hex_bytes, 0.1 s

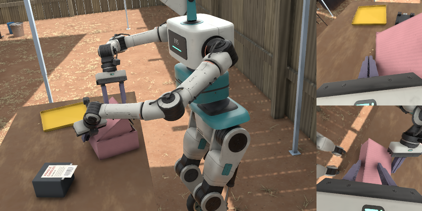R -247 673 1434, 9 90 -42, -91 -10 -41, 64. L -394 773 1374, -38 74 55, 83 0 56, 3. Base. Camera 1633, -4 42 90, 100 9 0

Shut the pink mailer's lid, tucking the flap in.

7F98088047BE7F37DD8A5800800800800800800F28800800800
